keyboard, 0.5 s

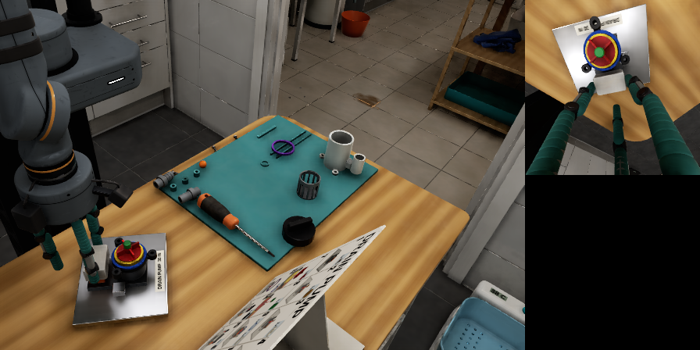R -252 612 459, 2 100 0, 65 -1 -76, 65. Base. Camera 672, 5 65 75, 100 -8 0

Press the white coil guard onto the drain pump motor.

> f10 x7
